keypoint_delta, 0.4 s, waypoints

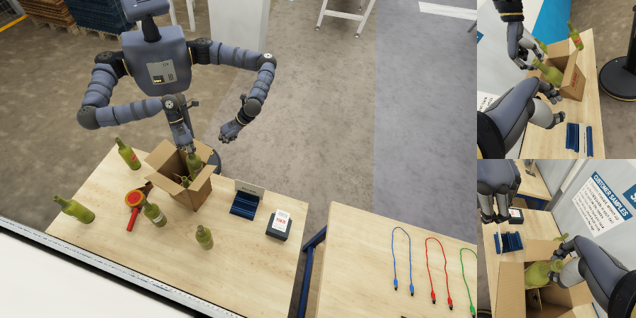R -211 853 619, 4 100 2, 42 0 -91, 21, tips 15 28 124, 23 62 125, 6 66 125, -10 43 56, -22 42 51. L -30 857 677, 5 100 1, 98 -5 20, 23, tips 15 -28 124, 23 -65 126, 6 -66 125, -10 -40 66, -22 -40 59. Base. Camera 1320, 1 84 55, 100 -1 0

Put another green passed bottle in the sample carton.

R490609497507501487495500514t502524492i499490496m500487495r500500500l501500500 L500500500505499501496499499t500500500i500500500m500500500r500500500l500500500
